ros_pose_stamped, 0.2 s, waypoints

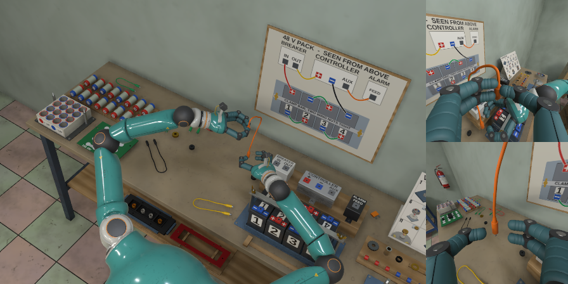R 619 38 277, 57 77 -27, 79 -61 -8, 32, tips 0 -25 129, 12 24 131, -12 24 130. L 578 43 460, 56 -80 -22, -82 -58 0, 3, tips 0 12 131, 12 -7 131, -12 -10 132. Base. Camera -490 -414 1603, 60 33 -73, 54 -84 5
right_pose: {position: {x: 0.6188, y: 0.0377, z: 0.2768}, orientation: {x: -0.726, y: -0.328, z: -0.528, w: 0.293}}
right_gripper: {position: 0.0319}
right_thumb: {thumb_x: 0.0000, thumb_y: -0.0248, thumb_z: 0.1294}
right_index: {index_x: 0.0115, index_y: 0.0243, index_z: 0.1307}
right_middle: {middle_x: -0.0115, middle_y: 0.0241, middle_z: 0.1304}
left_pose: {position: {x: 0.5775, y: 0.0434, z: 0.4601}, orientation: {x: 0.694, y: -0.361, z: 0.553, w: 0.286}}
left_gripper: {position: 0.0032}
left_thumb: {thumb_x: 0.0000, thumb_y: 0.0122, thumb_z: 0.1309}
left_index: {index_x: 0.0115, index_y: -0.0067, index_z: 0.1310}
left_middle: {middle_x: -0.0115, middle_y: -0.0096, middle_z: 0.1319}
base: {forward: 0.0000, left: 0.0000, turn_left: 0.000}

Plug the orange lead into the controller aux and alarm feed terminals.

right_pose: {position: {x: 0.6283, y: 0.0506, z: 0.2775}, orientation: {x: -0.737, y: -0.326, z: -0.514, w: 0.295}}
right_gripper: {position: 0.0258}
right_thumb: {thumb_x: 0.0000, thumb_y: -0.0232, thumb_z: 0.1294}
right_index: {index_x: 0.0115, index_y: 0.0193, index_z: 0.1307}
right_middle: {middle_x: -0.0115, middle_y: 0.0191, middle_z: 0.1304}
left_pose: {position: {x: 0.5774, y: 0.0430, z: 0.4602}, orientation: {x: 0.694, y: -0.361, z: 0.553, w: 0.286}}
left_gripper: {position: 0.0000}
left_thumb: {thumb_x: 0.0000, thumb_y: -0.0070, thumb_z: 0.1168}
left_index: {index_x: 0.0115, index_y: 0.0081, index_z: 0.1217}
left_middle: {middle_x: -0.0115, middle_y: 0.0072, middle_z: 0.1217}
base: {forward: 0.0001, left: -0.0002, turn_left: 0.000}
